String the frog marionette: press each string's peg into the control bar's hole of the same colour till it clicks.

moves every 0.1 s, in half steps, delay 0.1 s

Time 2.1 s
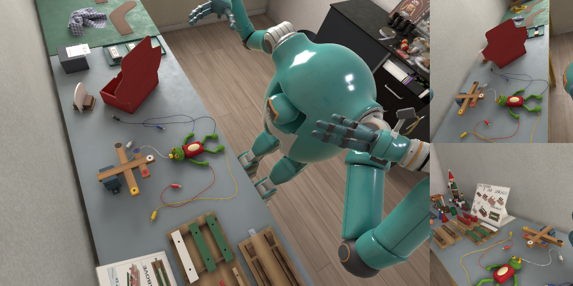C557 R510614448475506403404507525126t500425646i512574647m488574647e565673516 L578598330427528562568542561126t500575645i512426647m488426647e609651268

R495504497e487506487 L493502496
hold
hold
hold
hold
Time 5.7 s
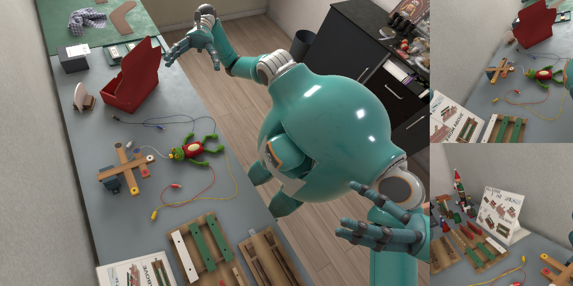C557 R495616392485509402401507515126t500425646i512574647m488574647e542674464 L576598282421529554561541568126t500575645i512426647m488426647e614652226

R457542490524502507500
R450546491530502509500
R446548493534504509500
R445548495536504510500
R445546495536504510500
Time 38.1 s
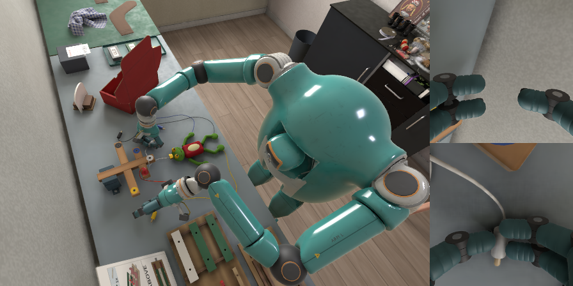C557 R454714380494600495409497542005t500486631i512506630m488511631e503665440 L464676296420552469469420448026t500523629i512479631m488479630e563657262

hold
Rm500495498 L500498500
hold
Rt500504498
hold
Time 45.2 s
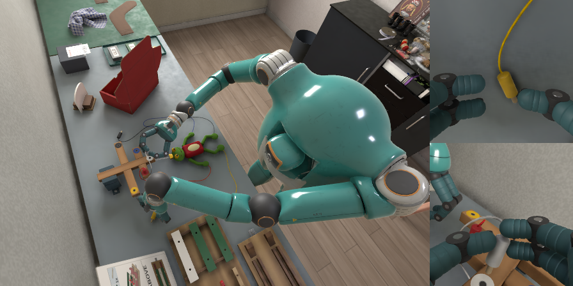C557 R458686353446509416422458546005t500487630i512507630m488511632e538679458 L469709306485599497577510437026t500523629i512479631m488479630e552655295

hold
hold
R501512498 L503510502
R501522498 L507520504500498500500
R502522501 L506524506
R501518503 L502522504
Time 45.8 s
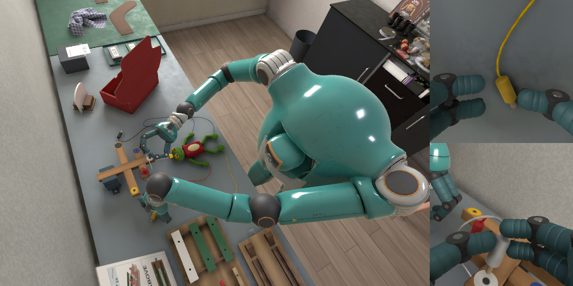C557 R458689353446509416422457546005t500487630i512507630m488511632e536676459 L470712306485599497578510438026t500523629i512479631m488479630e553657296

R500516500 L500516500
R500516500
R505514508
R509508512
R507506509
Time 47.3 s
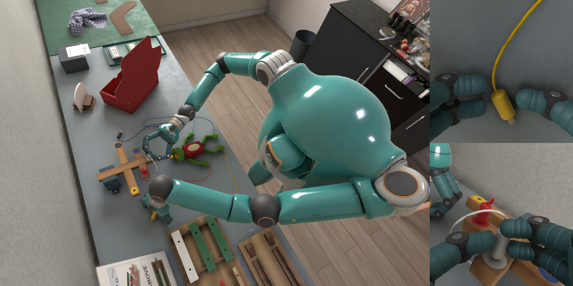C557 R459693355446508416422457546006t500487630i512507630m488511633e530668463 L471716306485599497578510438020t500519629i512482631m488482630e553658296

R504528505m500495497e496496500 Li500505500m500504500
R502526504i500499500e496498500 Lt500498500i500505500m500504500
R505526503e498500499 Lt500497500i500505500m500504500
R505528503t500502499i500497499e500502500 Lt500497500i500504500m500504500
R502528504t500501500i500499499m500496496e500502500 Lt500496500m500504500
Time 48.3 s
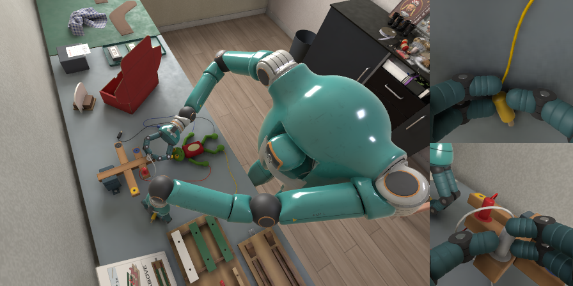C557 R459695355446507416423456546007t500489629i512512631m488515633e529668463 L471716306485599497578510438002t500511629i512497627m488488631e553658296

Rm500489493 L495498501t500490493i500502500m500512494
Rm500488492 L493498500t500493495i500498502m500510495
Ri500496499m500487492 Lt500495497i500497503m500508497
Ri500495499m500486492 Lt500497498i500496503m500507497
Rm500486491 Lt500498499i500496503m500506498
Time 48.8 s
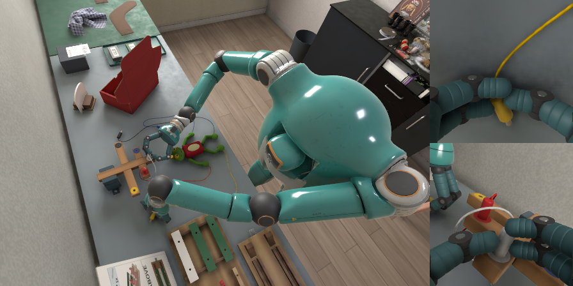C557 R459695355446507416423456546006t500489629i512511631m488514633e529668463 L470716306485599497578510438001t500511629i512499627m488487631e553657296

Rm500485490 L497500501
Rm500485490
Rt500501500m500484489 Lt500498499m500505499
Rt500499500i500498499m500486489 Li500499501m500504499
R502522504t500489500i500508499m500495490 L498496499502498501500t500499499
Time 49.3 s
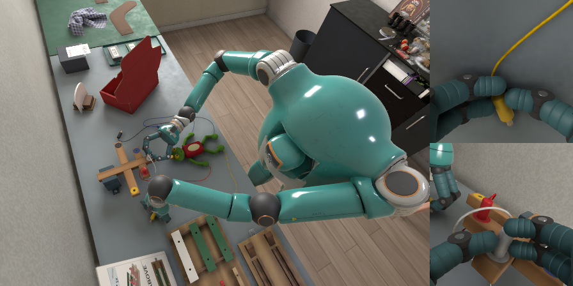C557 R459695355446507416423456546006t500488630i512510631m488513633e529667463 L470716306485599497578510438003t500512630i512495629m488488632e553657296

R503516502502500497500t500486501i500511499m500497490 L498492499506498501500i500499501
R502508501500500500500t500490500i500513500m500498490 L498490499511496502500
R501502503t500497499i500512501m500497492 L501488503513494501500
R500492500t500501500i500507501m500501498 L502486504518494501500i500499500
R501486498t500501500i500501501m500507506 L502486504521492501500
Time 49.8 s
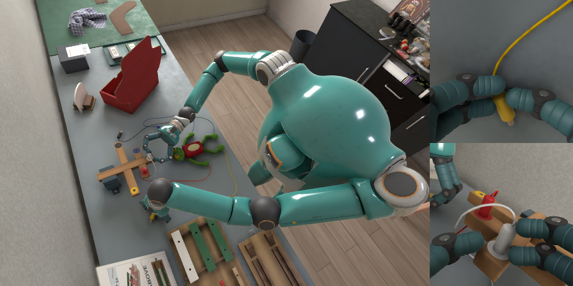C557 R459695355446507416423456546023t500477630i512522630m488512623e529668463 L470713307483598505580516442003t500512630i512495630m488489632e554660293

R505486510i500498501m500508507 L501490505523492500500
R509490531500502496500m500506506 L502492508523492500500
R509498552504504486500 L503492511522492502500
R504504563505508475500 L504492512522490502500t500498499
R498510562507510469500m500501501 L503494511522490502500
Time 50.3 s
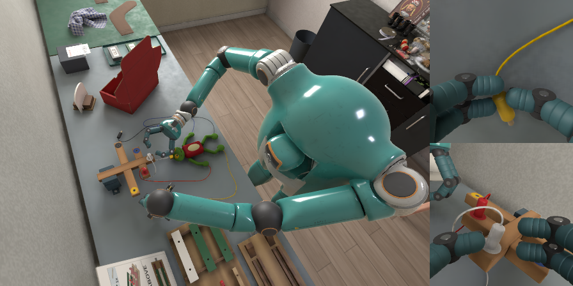C557 R461692363445512418421461547026t500477630i512521631m488520630e535662470 L470710309481595524584529453004t500512630i512494630m488489632e556663291

R494514557508510467500e573536506 L502494513522492502500
R492516551510512468500e566544495 L501492514522492502500
R492518549512514468500 L499492513522490502500
R492518544512514468500 L499494513523490500500
R491516542512514468500 L498490515522492502500
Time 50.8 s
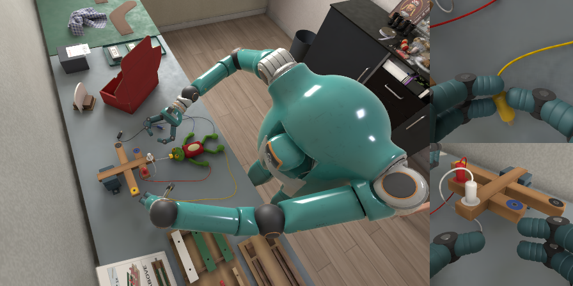C557 R460696378443536426418482554026t500477630i512521631m488521631e549669470 L470707313476588542587538468004t500512630i512494630m488489632e558666290

R494516538513514466500 L498490515522492502500
R493516535514514469500 L495488516522492502500
R494516534516516470500 L493486515521490501500
R494516534516516470500 L495486513521490501500
R497514533516518470500 L493484512522490502500
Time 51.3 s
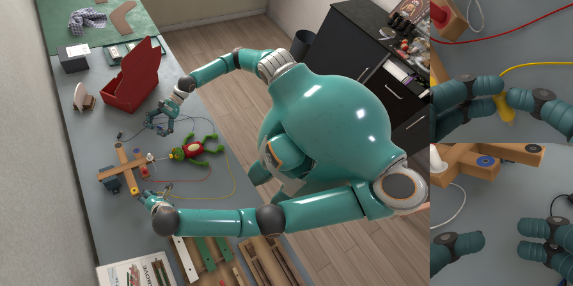C557 R458701389448561440424499565026t500477630i512521631m488521631e545666471 L469703318471577557588544485004t500512630i512494630m488489632e560668292

R497514533515518472500 L490482513522490502500
R498514531516518473500 L488480512522490502500
R500514528516520473500 L488480512522492502500
R503512525518520474500 L487478511522492502500
R503510523517520475500 L485474510522490502500
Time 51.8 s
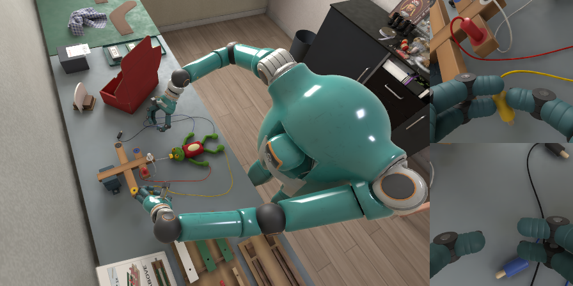C557 R458705398458581459438507578026t500477630i512521631m488521631e537660471 L466697321464563569588547502004t500512630i512494630m488489632e560669293

R505508519517522475500 L483472509521490503500
R507506516517524475500 L481474508520490502500
R509504512516526477500 L478472506522488502500
R511504509515526479500 L476472504522488502500
R510502506516526481500 L476472504520490502500
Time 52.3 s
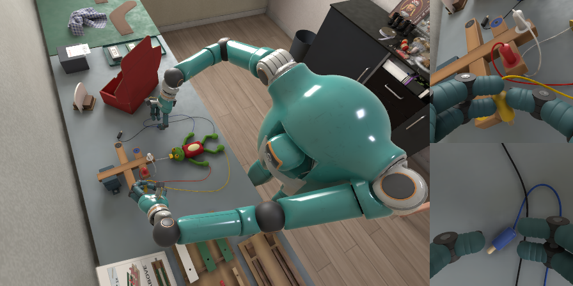C557 R460706403471594481459506591026t500477630i512521631m488521631e526656468 L460689324456547576586546521004t500512630i512494630m488489632e559668294

R509500501516526481500 L475472503521490503500
R504502498513528482500 L472478500521488503500
R499506497512530484500 L469484498520488505500
R494510499511528486500 L472494497517488506500
R487514499510524487500 L476508497514490504500
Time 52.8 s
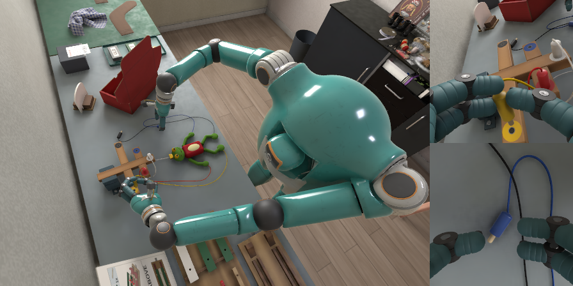C557 R462707404483599498483499599026t500477630i512521631m488521631e518656463 L453682324447532579582544537004t500512630i512494630m488489632e557665295

R485516502506520490500 L482516499510492503500
R485514502503514495500 L489518498508494502500
R490510501 L497514501
R497504501500502500500
R500500500 L500502500
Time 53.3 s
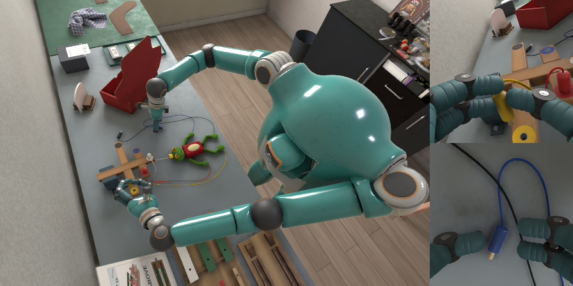C557 R459710404491599505499495600026t500477630i512521631m488521631e513658457 L449685324441523578578542546004t500512630i512494630m488489632e556663294

hold
hold
hold
R500508500501500503500t500502500i500498500m500498500 L504510498504498493500
R501516498t500503498i500498499m500498499 L508522495510498487500
R502520497502498504500t500507497i500495498m500494498 L508522495508500491500
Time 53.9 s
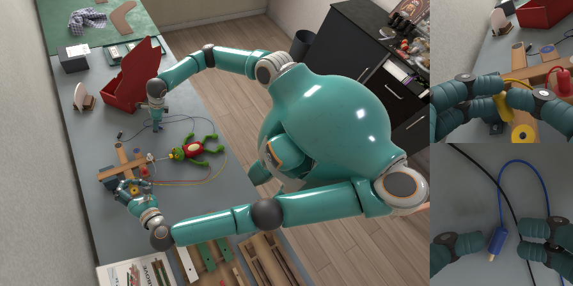C557 R459712404490599505499495600025t500478630i512520631m488520631e513658457 L450687323442524578579538548004t500512630i512494630m488489632e556663294

R502518497501498505500t500502499i500498499m500498499 L502516497
R501510498t500505498i500495498m500495498 L500514500
R500504500t500498502i500501501m500502501 L500516500
Rm500502501 L503514495
L505510491
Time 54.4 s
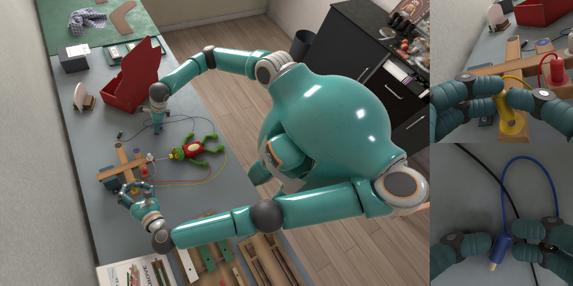C557 R459715404488599506499494600017t500483628i512517629m488516629e514659457 L450692323442523578580535549004t500513630i512494630m488489632e555661292

hold
hold
hold
hold
R500504500t500506500i500496501m500495501 L504506498
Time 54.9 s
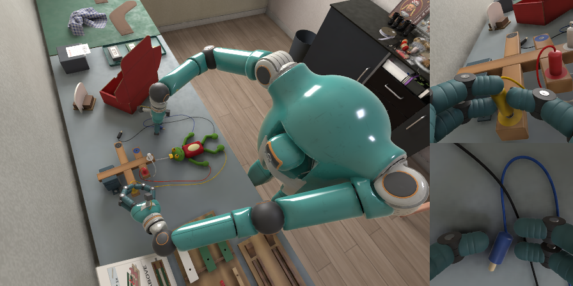C557 R459715404488599506499494600021t500481630i512518630m488518630e514659457 L451692322442523578580535549004t500513631i512494630m488489632e556662292

R499508502 L505512499
R500508500i500495500m500495500 L505516499
R500504500t500503500i500495500m500494500 L505520499
Rt500503500i500495500m500495500 L504522498
Rt500500499i500496500m500500501 L504524498
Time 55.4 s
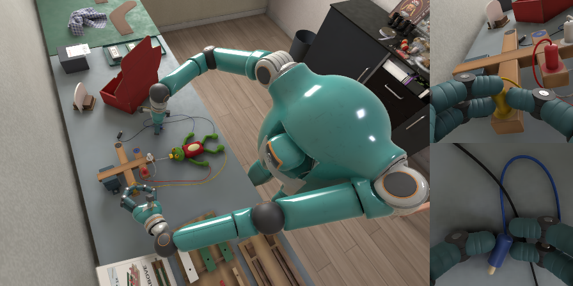C557 R459716404488599506499494600010t500486630i512513631m488513631e514660457 L452694322442523578580536549005t500512630i512493630m488487633e556662292

Rt500505496i500495497m500496497 L505526496
Rt500512491i500491494m500490494 L503528495
Rt500515489i500489492m500487492
Rt500515491i500490494m500486493
Rt500512493i500494498
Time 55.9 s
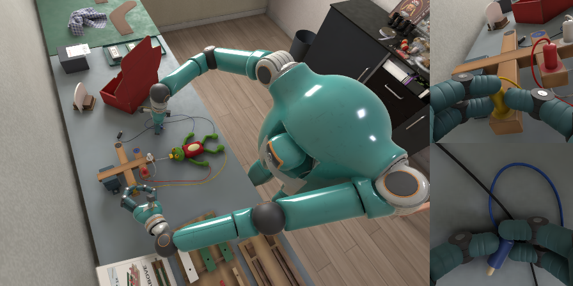C557 R459716404488599506499494600000t500490627i512502625m488512629e514660457 L452694322442522579580536549005t500511629i512492631m488487633e556661291

Rt500511494i500498501m500486494
Rt500509495i500500501m500487495
Rt500508496i500501501m500488496
Rt500505498i500503502m500490497
Rt500504499i500504503m500492498
